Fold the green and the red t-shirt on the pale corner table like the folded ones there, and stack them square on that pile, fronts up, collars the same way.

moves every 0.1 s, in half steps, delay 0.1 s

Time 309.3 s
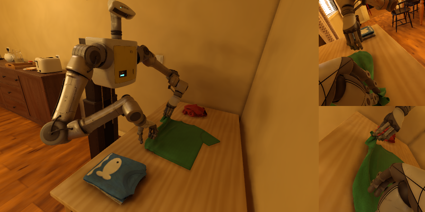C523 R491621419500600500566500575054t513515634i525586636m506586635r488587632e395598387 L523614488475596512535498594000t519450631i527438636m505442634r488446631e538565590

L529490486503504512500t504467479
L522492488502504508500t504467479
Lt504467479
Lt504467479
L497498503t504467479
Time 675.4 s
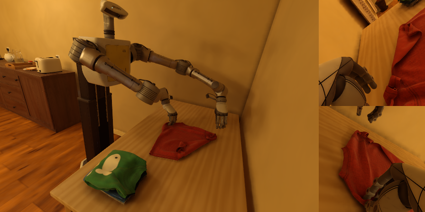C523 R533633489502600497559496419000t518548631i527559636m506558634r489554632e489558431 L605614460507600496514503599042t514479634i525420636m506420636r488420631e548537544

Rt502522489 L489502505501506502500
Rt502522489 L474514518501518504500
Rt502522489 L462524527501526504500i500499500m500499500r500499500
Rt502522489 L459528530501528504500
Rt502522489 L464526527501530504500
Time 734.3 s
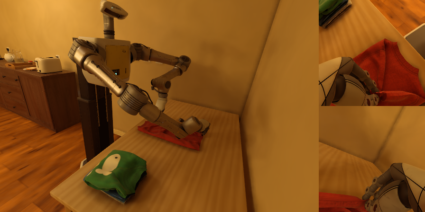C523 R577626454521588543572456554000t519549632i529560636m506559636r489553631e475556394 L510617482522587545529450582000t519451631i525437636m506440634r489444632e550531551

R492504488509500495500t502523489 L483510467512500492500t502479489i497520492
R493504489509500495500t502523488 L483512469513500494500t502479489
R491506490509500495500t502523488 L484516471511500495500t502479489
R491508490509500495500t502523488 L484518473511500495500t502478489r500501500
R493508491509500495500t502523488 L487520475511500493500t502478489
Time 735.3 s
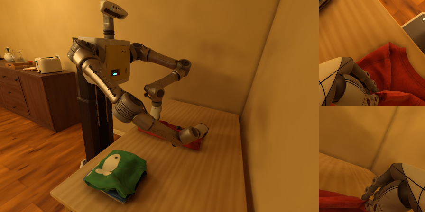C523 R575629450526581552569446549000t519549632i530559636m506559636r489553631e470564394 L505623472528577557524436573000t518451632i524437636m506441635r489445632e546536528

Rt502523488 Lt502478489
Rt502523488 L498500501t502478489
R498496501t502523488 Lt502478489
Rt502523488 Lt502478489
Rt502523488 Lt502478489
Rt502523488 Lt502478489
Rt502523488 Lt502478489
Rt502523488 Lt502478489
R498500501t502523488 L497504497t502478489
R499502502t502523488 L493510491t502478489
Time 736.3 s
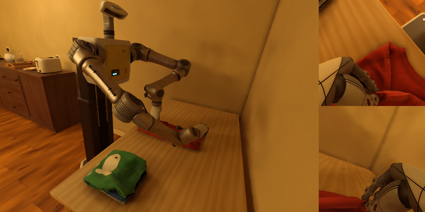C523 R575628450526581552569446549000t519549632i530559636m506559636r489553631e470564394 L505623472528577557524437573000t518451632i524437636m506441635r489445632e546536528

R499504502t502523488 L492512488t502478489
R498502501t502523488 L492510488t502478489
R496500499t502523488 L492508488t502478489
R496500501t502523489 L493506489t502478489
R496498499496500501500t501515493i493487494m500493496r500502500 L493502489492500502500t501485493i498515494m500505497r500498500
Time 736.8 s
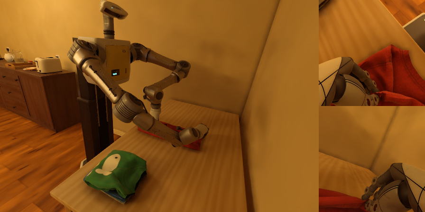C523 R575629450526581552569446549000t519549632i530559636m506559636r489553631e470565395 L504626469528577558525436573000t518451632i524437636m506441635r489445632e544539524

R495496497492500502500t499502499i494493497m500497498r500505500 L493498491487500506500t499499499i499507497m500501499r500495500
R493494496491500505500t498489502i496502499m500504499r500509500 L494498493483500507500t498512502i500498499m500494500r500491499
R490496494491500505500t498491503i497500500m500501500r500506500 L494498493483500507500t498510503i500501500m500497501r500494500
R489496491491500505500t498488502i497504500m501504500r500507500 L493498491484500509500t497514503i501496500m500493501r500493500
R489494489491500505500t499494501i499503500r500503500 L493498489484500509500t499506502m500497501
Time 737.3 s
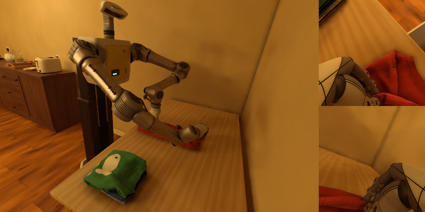C523 R574629448524585547571452552004t517540634i526561635m506562635r489561631e470561391 L502626466524584548527447580008t517461634i525437635m506437635r489437631e545541531

R488494487491500505500t499495500i500506500m500505500r500506500 L492498488483500507500t499506500i500494500m500495500r500494500
R488496487489500505500t500501500i501501500m500501500r500501500 L492496488483500507500t500500499i500499501m501500500r500499500
R487496483489500505500t500498500i500504500m500503500r500504500 L490498486484500509500t500502499i500497500m500497499r500497500
R485496481487500506500t500499500i500501500m500501500r500501500 L492498486484500509500t500501500i500499500m500499500r500499500
R483496482487500506500t499495500i500505500m500505500r500505500 L492498488483500507500t499504500i500496500m500495500r500495500
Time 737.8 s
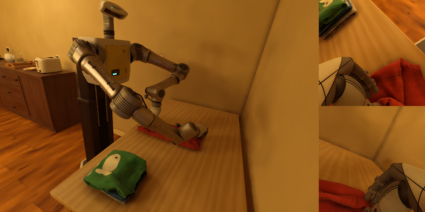C523 R571629444520590539573460556014t516535635i525566635m507566635r489567631e470554386 L500626462517592535531461587018t516467634i525432635m507432635r489432631e545545537

R485494481487500506500t500499500i500501500m500501500r500501500 L493496491483500507500t500502500i500498500m500498500r500498500
R483490484489500507500t499497500i500503500m500504500r500504500 L496494499483500507500t499504500i500496500m500495500r500495500
R481484484488500508500t500499500i500501500m500501500r500501500 L499490504484500509500t500501500i500499500m500499500r500499500
R480476487487500506500t499496500i500504500m500504500r500504500 L501482504486500508500t500501500i500499500m500499500r500499500
R478468487487500506500t500499500i500501500m500501500r500501500 L501474504485500506500t500499500i500501500m500502500r500502500
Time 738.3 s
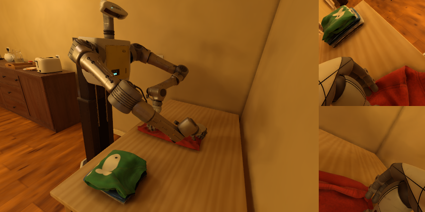C523 R567627439515595529575470559022t515532635i525570635m507570635r489571631e471544381 L499625460510597522533476591026t515470634i525428635m507428635r489427631e545548547

R475460490488500508500t499496500i500504500m500503500r500503500 L502468506485500506500
R472454489486500508500t500499500i500501500m500501500r500501500 L502462508483500507500t500498500i500502500
R471448491485498506500t499496499i500504500m500504500r500504500 L503458510484500509500t500497500r500502500e505476542
R471448493487498506500t499495499i500505500m500506500r500506500 L503458512486500508500t501490498i499505499m500502500r500501500e505476540
R480466495r500505500 L502472508491500505500t500499500i500501500m500501500e503484524
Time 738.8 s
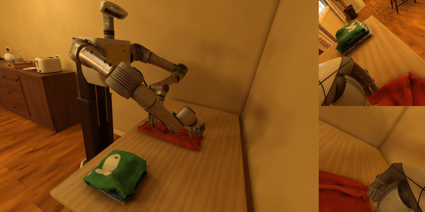C523 R560616436510598517576482562030t515528634i525574635m507574635r489575631e471524377 L500616461504600508534491593022t516468634i525430635m507429635r489430631e546545558

R491486498497500503500 Lt500502500
hold
hold
L498498501
hold
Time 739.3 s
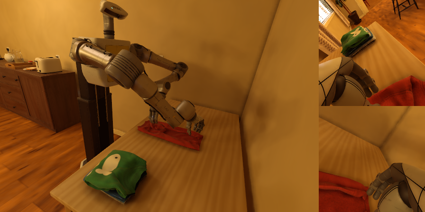C523 R559614435508599515576484563038t514524634i525578635m507578635r489579631e472521377 L500614461503600506535494594021t515468634i525431635m507430635r489430631e546544559

L501500510498502501500t500498500i500502500m500502500r500502500
L508504531492504502500t500494499i499504499
L512508544487506506500t500500501i500501500m500501500r500501500
L513510548485506506500t500498500i500502500m500503500r500503500
L512512544487508506500t500498500i500503500m500505500r500505500
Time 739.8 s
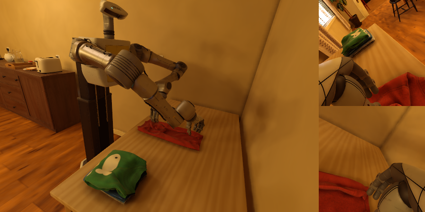C523 R559614435508599515576484563038t514524634i525578635m507578635r489579631e472521377 L502615467500600499538500593017t516466634i525433635m507432635r489431631e544544571

L511516539487508506500t500496499i500502500m500501500
L508518529488508508500t501488497i499506498m500502499r500504500
L506520523488506508500t500500501i500502500m500502500
L505524517489504505500t500499501i500502500m500504500r500502500
L503530512t499501500m500501500
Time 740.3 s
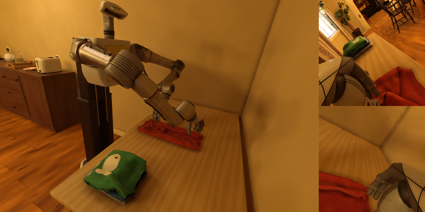C523 R559614435508599515576484563038t514524634i525578635m507578635r489579631e472521377 L505619475494599488543513589006t517460633i524438635m507436635r489437631e542543582

L500536508t501485495i499508498m500504499
L499538504t500501500i500499500m500499500
L499536502t500493498i500503499m500503499
L499530502t499507503i501497501m500499501
L498518501502500499500t498508502i501494501m500495501r500495500
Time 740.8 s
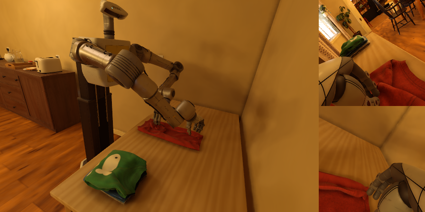C523 R559614435508599515576484563038t514524634i525578635m507578635r489579631e472521377 L506629477493599487543515589000t518455632i524441634m507439634r489438631e540548583

L497506497503500497500
L495500491505500496500m500496500
L493498489507500496500t499506500i500495500m500495500r500495500
L492498488507500496500t500503500i500498500m500498500r500498500
L490498486505500496500t499507499i500495500m500496500r500496500
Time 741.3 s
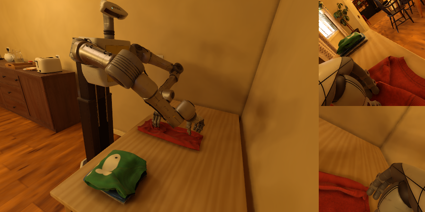C523 R559614435508599515576484563038t514524634i525578635m507578635r489579631e472521377 L505630475496599491543510589017t516465634i525433635m507432635r489432631e540550579

L490498486504500499500t499503500i500499500m500499500r500499500
L492498488504500499500t499505500i500496500m500496500r500496500
L493498489504500499500t500502500m500498500
L493498489503500497500t499504500i500494500m500495500r500494500
L493498489t500502500i500497500m500497500r500498500
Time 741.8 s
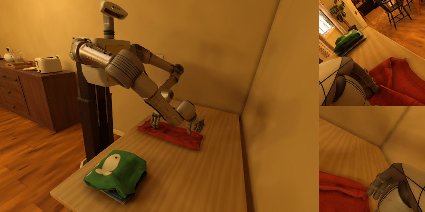C523 R559614435508599515576484563038t514524634i525578635m507578635r489579631e472521377 L503630472497600495544506590027t515471634i525428635m507428635r489427631e541551575

L493498489502500499500t499504500i500495500m500495500r500495500
L493500491502500499500t500502500i500498500m500498500r500498500
L493500491t499505500i500495500m500495500r500495500
L493500489501500498500t500502500i500498500m500498500r500498500
L493498489t499505500i500495500m500495500r500495500
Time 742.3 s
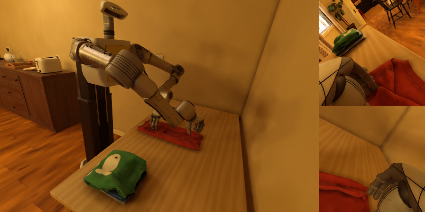C523 R559614435508599515576484563038t514524634i525578635m507578635r489579631e472521377 L502630470498600496544505590038t514476634i525422635m507422635r489421631e541552572

L491498490502500499500t500502500i500498500m500498500r500498500
L493498491t499505500i500495500m500495500r500496500
L494498493t499507500i500494500m500493500r500494500
Lt498510500i500491500m500490500r500490500
Lt498511500i500489500m500489500r500489500
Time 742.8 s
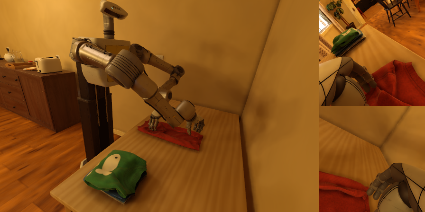C523 R559614435508599515576484563038t514524634i525578635m507578635r489579631e472521377 L501630467498600497544503590052t513483634i525415635m507415635r489415631e542553569

Lt498511500i500489500m500489500r500489500
Lt498511500i500489500m500489500r500489500
Li500492500m500492500r500492500
hold
hold
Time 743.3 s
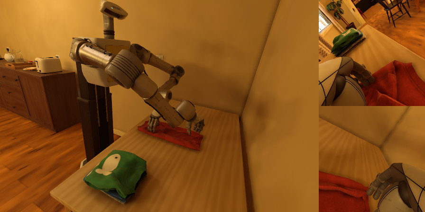C523 R559614435508599515576484563038t514524634i525578635m507578635r489579631e472521377 L501630467498600497544503590083t511498634i525399635m507399635r489399632e542553569

hold
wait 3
R472492481497500503500t500499500i500501500 L499480502t500502500i500501500
R443486460493502506500r500501500 L499462504t500498500i500503500m500503500r500503500
R428482451489502507500 L501454504t500498500m500501500r500505500
R426484456489502507500t500499500i500501500m500501500r500501500 L500460506t500489501i499506501m500503500r500506500
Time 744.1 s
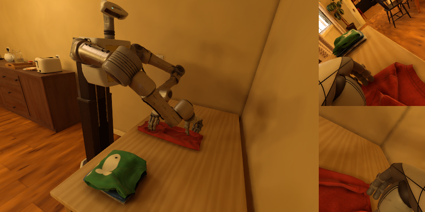C523 R552612430506599512577488562039t514523634i525579635m507579635r489579631e467514372 L501626468498600497544503590083t510499634i525400635m507400635r489400631e543549570

R428488466490502509500 L503468510t500501500i500503500r500501500
R431492475490502509500t500499500r500501500 L504478513t500499499i500503500m500505500r500502500
R435494491490502509500 L505490517502492501500t500501499i500502500m500505500r500502500
R437496505490502509500 L506496521505482503500t500498499i500504500m500505500r500505500
R437498519494502508500 L507500533505478505500t501496500i500504500m500505500
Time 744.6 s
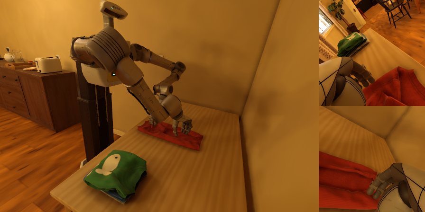C523 R534610424499600503579499561040t514522634i525579635m507579635r489580631e460503368 L503620471498600498540503591074t511495634i525406636m507405635r489405631e543546575

R438500530498502507500 L507500542505478505500t501495500i500504500m500505500r500505500
R431506536502502506500 L505500548505478505500t501495500i500504500m500505500r500504500
R426508539502504506500e489506491 L504500553505478505500t501495500i500505500m500505500r500505500
R420512541502504506500e492510492 L504500553505478505500t501495500i500505500m500504500r500504500
R419514545502502506500e491518490 L502502553505478505500t501495500i500505500m500505500r500505500
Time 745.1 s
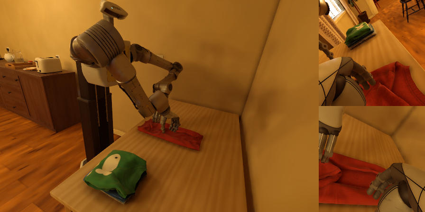C523 R517611432494600502581503559041t514522634i525579635m507579635r489580631e457502365 L505620482493600502521500598060t512489634i525412636m507412636r489412631e537547589

R417518546504502505500e492530492 L501502549505476505500t501496500i500504500m500504500r500504500
R419518545504502505500 L498502544505476505500t501496500i500505500m500505500r500505500
R425518544504504505500 L493502535505478505500t501496500i500504500m500504500r500504500
R429520542502504506500 L490502525505480505500t501496500r500503500
R436522540 L488504516504484501500t501496500
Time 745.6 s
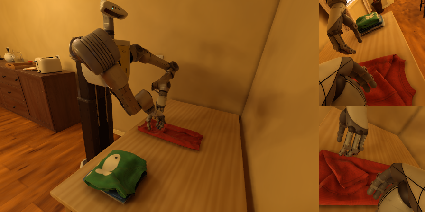C523 R497616444490599505582505557041t514522634i525579635m507579635r489580631e455511363 L504621494488599504501496600047t513482634i525419636m507419636r489418632e530549600

R444522536501502504500e510538506 L484508511501490498500t500496500i500504500m500502500
R452522538501504502500 L481510507499494496500t501488499i499508499m500504499
R459522538499504498500 L481514507499494496500t500499500i500499500m500500499
R466524541499504496500 L481516507499494496500i500497500m500499500
R469526540499504496500 L481518507499494496500
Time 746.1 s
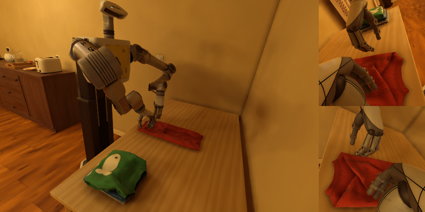C523 R484622454490599505584506554041t514522634i525579635m507579635r489580631e457524365 L501623496490599504492495600036t515474634i525423635m507422635r489419632e525556604

R474526534497504497500 L483518507499494496500e485522504
R480524524496504495500 L485520506499494496500e485522504
R485522514498504492500 L489518505498498494500e481522507
R486522508497502490500 L489516505496500493500e477524513
R487518504497500490500 L489516505493500491500e475522513
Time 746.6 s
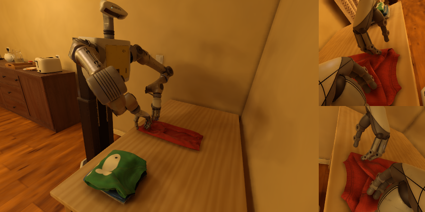C523 R480628460494600503586503551041t514522634i525579635m507579635r489580631e458537368 L498628498493600502488497599041t514478634i525420635m507420635r489419632e520562606

R488516503499500490500 L488516503492500492500
R492516502499500490500 L490516503493500491500
R494514502497500490500 L492516502494500493500
R496508501 L495512504496500495500
R496504501499500498500
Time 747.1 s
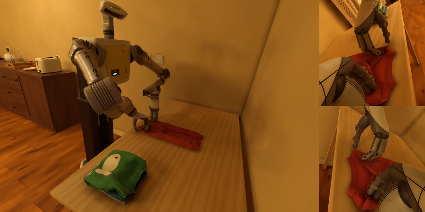C523 R478633461503600501586497551040t514522634i525579635m507579635r489580631e456544369 L496633498500600496488504599041t514478634i525420635m507420635r489419632e513567609

Re502498501
hold
Ri500501500m500501500
Rt500501500i500499500m500499500r500498500 L498500501t500499500i500502500m500502500r500502500
R500502500t500502500i500498500r500495500 L499500498t500497500m500501500r500505500
R502502501t501511498i500494499m500497499r500494500 L499502496t501489498i500506499m500503499r500506500
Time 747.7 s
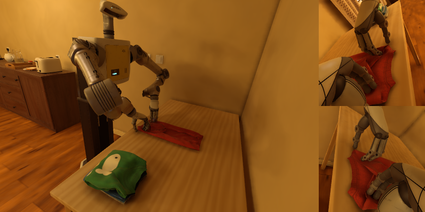C523 R478633461503600501586496551040t514523634i525579635m507579635r489580631e456544369 L496633499501600496488504599041t514478634i525421635m507421635r489420632e513567609

R502502501t500501500i500498500m500498500r500498500 L499502496t500498500i500503500m500502500r500502500
R502502501t500502501i500496501m500496501r500498500 L499502496t500498500i500504500m500504500r500503500
R502502501t500499501r500498500 L499502496t500500501i500504500
Rt500502501i500496501m500496501r500496500 L499502496i500504500m500504501r500504500
R502504501t501504500i500496500m500496500r500496500 L499502496i500504500m500504500r500503500
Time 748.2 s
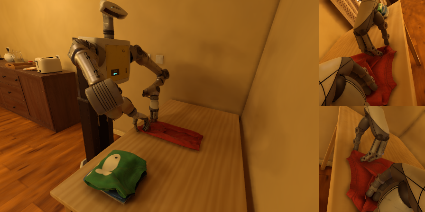C523 R479633462504600501586496551030t515527634i525573636m507574635r489574631e457544369 L496633497500600496488504599030t515472634i525426635m507425635r489426632e514568608

Rt500506499i500495499m500498500r500495500 L499502496t500497500i500504500m500504500r500504500
R502504501t501516496i499490497m500495499r500494500 L499502496i500504500m500505500r500504500
R502504501t500501500i500496500m500498500r500498500 L499502496t500497500i500505500r500505500
R502504501t500500501i500497500m500496500r500497500 L499502496t500497500i500505500m500504500
R502502501t499497502i500498501m500497501r500497500 L499502496t500497500i500505500m500505500r500504500
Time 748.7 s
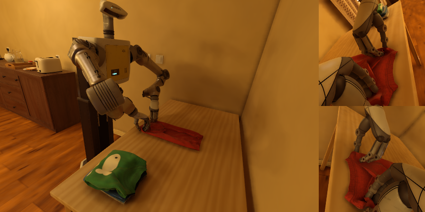C523 R481633462503600501586496551014t516536633i524566635m507568634r489568631e458544370 L496633496500600496488504599021t515469634i525432635m507431635r489432632e514569607

R502502501t500501501i500498501m500497501 L499502496t500497500i500504500r500503500
R502502501t501503501i500497501m500496501r500496500 L499502496t501497500i500505500m500504500r500504500
R502504501t501504500i501497500m500496500r500497500 L499502496t501497500i500504500m500504500r500504500
R502504501t500503499i500499500m500499500r500497500 Lt501496500
Rt501515495i499493497m500496498r500494500 L499504498
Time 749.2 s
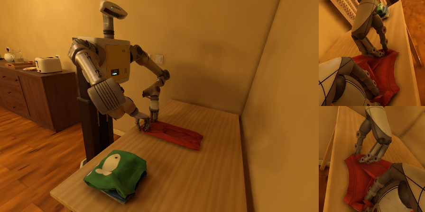C523 R482633463503600501586496551008t516537635i525561635m507563635r489563632e458544371 L497633495500600496488504599011t516465634i525438636m507437635r489438632e515569606

Rt503524490i498488495m500494497 Lt501496500
Rt503528488i498485494m500492497 Lt500495499i499504499m500502500r500502500
Rt503525489 Lt501483494i498511496m500505498r500505500
Rt502525489i497485494m499494498 Lt503473488i497517493m499509496r500506500
R498502501t503526488i497484493m499493497r500499500 L498502501t503473488i497517493m499509496
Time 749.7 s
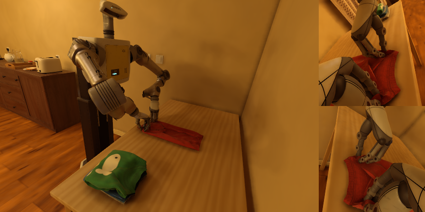C523 R482633463503600501586496551001t517543633i525559635m507561634r489558632e459544371 L497633494500600496488504599002t517458633i524441635m507440635r489442632e515569605

Rt503526488r500498500 Lt503475488
Rt503526488 Lt503474488
Rt503526488 Lt503474488i499517493m500507497r500501500
Rt503526488 Lt503474488
Rt503526488 Lt503473488i498518493m500508497r500502500
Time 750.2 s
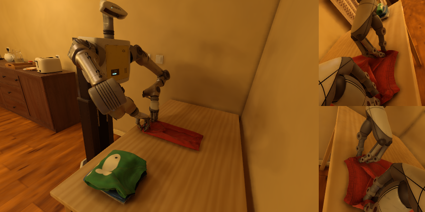C523 R482633463503600501586497551000t517543633i526559635m506561634r489556632e459544371 L497633494500600496488504599000t517458633i525442635m506441634r489445632e515569605

Rt503526488 Lt503473488
Rt503526488 Lt503472488
Rt503526488m500492497 Lt503472487i496517492m500509496r500502499
R500502500t503526488 Lt503471487i496518492
R503494497501498504500t503526488 L502494499503500503500t503471487
R507486496502498508500t503526488 L507484496506502507500t503471487
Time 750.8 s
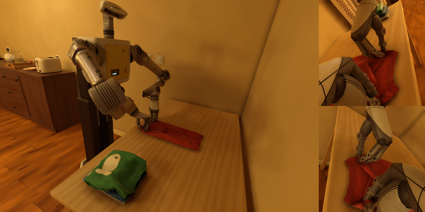C523 R482632463502600502586497551000t517543633i526559635m507560634r489556632e459543371 L497632494500600497488503599000t517459634i518442635m507443634r489448631e516569605

R511476495501496510500t503526488m499492497r500499499e521450500 L511476493507504509500t503471487
R513470494501496510500t503526488e523442500 L514470492507504509500t503470487
R515466494503496510500t503526488e519440501 L517466493506502507500t503470487
R516464491503498510500t503526487i495483493r500499500e512442499 L516464491506502507500t503470487
R520460488503496510500t503527487 L518462489506504507500t503470486i503519492m499508497
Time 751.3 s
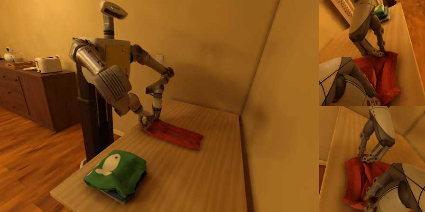C523 R486625461494600503584504554000t517543633i526559635m507560635r489556631e463530370 L500625493493600502491497600000t517458634i518442635m507443634r489448631e525560600

R523458487502496508500t503527488 L522458488504506507500t503470486r500501500
R525456487504496505500t503526488 L525454487502506506500t503470486
R527452486504496505500t503526488i498481492 L529450486502504506500t504470486i503520492m500508496
R531448485504494505500t503526488m499492496r500499500 L533448483504504505500t504470486
R533448485504494505500t503526488 L533448483504504505500t504470486
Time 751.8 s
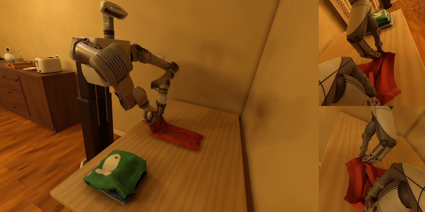C523 R493614458488599506581507558000t518545633i523560636m506559635r489555631e463513369 L507614489487599506496494600000t517458634i521442636m507444635r489449631e535546595

R522464488t503526488 L522466488t504469486m499509496
Rt503526488i498480492 L507486496t504469486
Rt503526488 Lt504469486
Rt503526488 L496498501t504469486i498521491
Rt503527487r500499500 Lt504469486
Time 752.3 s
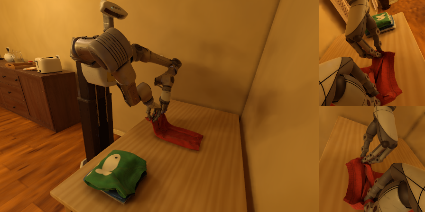C523 R495609456486599507581507559000t518544633i524560636m506559634r489554631e463506369 L510609488486599506497493600000t517458634i524442636m506444635r489449631e537541594

Rt503527487m500492496 Lt504469486
R498500499t503527487 Lt504469486m500510495
R498502499t503527487 Lt504470486m500508496
Rt503527487 Lt503470486i492518492
Rt503527487 Lt503470486
